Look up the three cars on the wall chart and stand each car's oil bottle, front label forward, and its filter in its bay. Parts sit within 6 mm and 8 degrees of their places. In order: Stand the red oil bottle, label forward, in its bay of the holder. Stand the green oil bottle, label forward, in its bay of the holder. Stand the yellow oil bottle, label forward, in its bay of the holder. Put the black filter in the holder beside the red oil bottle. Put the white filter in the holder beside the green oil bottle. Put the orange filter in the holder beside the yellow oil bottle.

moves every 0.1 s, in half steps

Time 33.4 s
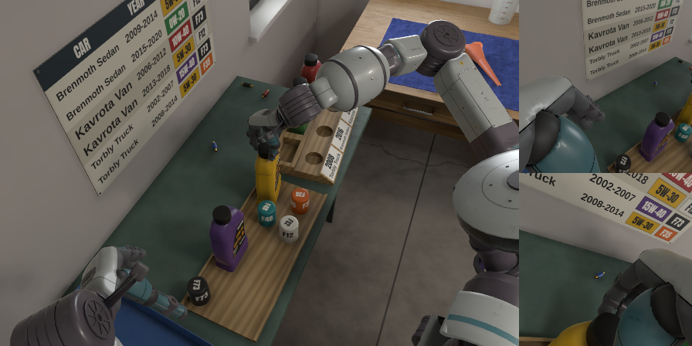C548 R495719474500600501437499577038t522528653i530587654m505587654e613666511 L449662340543586529566492425119t521514652i530370654m506370654e497697250

Rt501522495i500486497m501492498
R500502503
hold
R500504503t502524494i499485496m500491497
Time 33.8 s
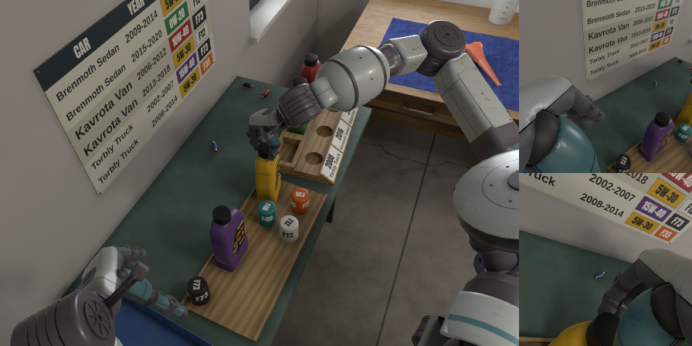C548 R495719474500600501437499577039t522527653i531587654m506587654e613666511 L449662340543586529566492425119t521514652i530370654m506370654e497697250

Rt502528493i499483496m500489497
Rt502531492i499480495
Rt503532490i499479494m501488496
R502496501
R502484504
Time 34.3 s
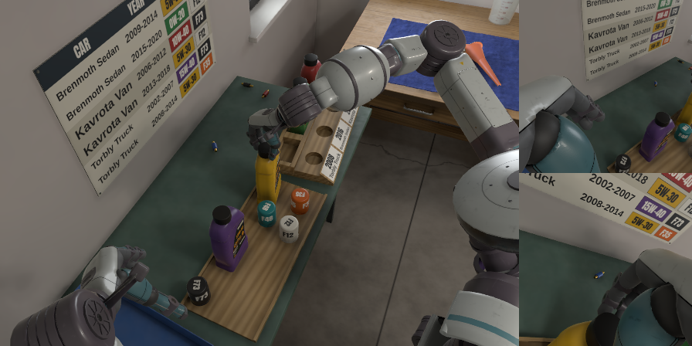C548 R495719474500600501437499577038t522528653i530587654m506587654e613666511 L449662340543586529566492425119t521514652i530370654m506370654e497697250

R503466510
R508442520500502500500
R515424538502504501500
R525424559503506500500
